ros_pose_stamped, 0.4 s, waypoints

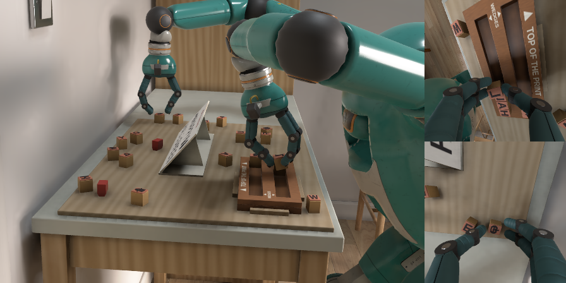R 573 -362 52, 0 0 -100, 100 0 0, 30, tips 0 -24 146, 12 23 147, -12 23 147. L 338 112 65, -31 6 -95, 84 -45 -31, 17, tips 0 19 145, 12 -14 146, -12 -17 147. Base. Camera 559 1097 382, -9 -96 -28, -100 8 3
right_pose: {position: {x: 0.5728, y: -0.3620, z: 0.0521}, orientation: {x: -0.706, y: -0.708, z: -0.001, w: 0.002}}
right_gripper: {position: 0.0301}
right_thumb: {thumb_x: 0.0000, thumb_y: -0.0241, thumb_z: 0.1456}
right_index: {index_x: 0.0115, index_y: 0.0231, index_z: 0.1465}
right_middle: {middle_x: -0.0115, middle_y: 0.0232, middle_z: 0.1468}
left_pose: {position: {x: 0.3380, y: 0.1118, z: 0.0654}, orientation: {x: -0.842, y: -0.515, z: 0.120, w: 0.108}}
left_gripper: {position: 0.0172}
left_thumb: {thumb_x: 0.0000, thumb_y: 0.0188, thumb_z: 0.1454}
left_index: {index_x: 0.0115, index_y: -0.0140, index_z: 0.1456}
left_middle: {middle_x: -0.0115, middle_y: -0.0171, middle_z: 0.1473}
base: {forward: 0.0000, left: 0.0000, turn_left: 0.000}

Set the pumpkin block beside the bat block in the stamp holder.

right_pose: {position: {x: 0.5728, y: -0.3623, z: 0.0368}, orientation: {x: -0.703, y: -0.711, z: -0.001, w: 0.002}}
right_gripper: {position: 0.0236}
right_thumb: {thumb_x: 0.0000, thumb_y: -0.0191, thumb_z: 0.1456}
right_index: {index_x: 0.0115, index_y: 0.0191, index_z: 0.1465}
right_middle: {middle_x: -0.0115, middle_y: 0.0182, middle_z: 0.1468}
left_pose: {position: {x: 0.3392, y: 0.1115, z: 0.0533}, orientation: {x: -0.843, y: -0.513, z: 0.122, w: 0.108}}
left_gripper: {position: 0.0026}
left_thumb: {thumb_x: 0.0000, thumb_y: 0.0157, thumb_z: 0.1446}
left_index: {index_x: 0.0115, index_y: -0.0136, index_z: 0.1455}
left_middle: {middle_x: -0.0115, middle_y: -0.0123, middle_z: 0.1460}
base: {forward: 0.0000, left: 0.0001, turn_left: 0.000}
